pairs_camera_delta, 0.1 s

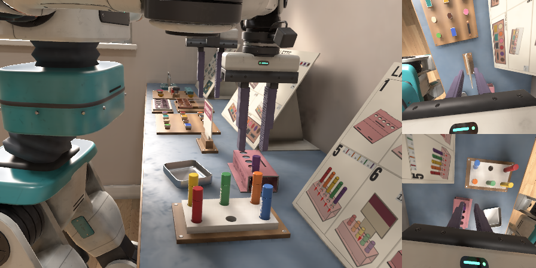R 98 18 619, -4 96 29, -99 -1 -11, 32. L 21 -110 875, -4 96 28, 99 1 11, 32. Base. Camera 293, 4 -96 -29

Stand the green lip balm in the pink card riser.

R: position x=-27 y=+8 z=-36 rotation rx=+0.0 ry=+0.0 rz=+0.3 | L: position x=+0 y=+0 z=+0 rotation rx=+0.1 ry=+0.0 rz=+0.0 | base forward=+0 left=+0 turn_left=+0.0
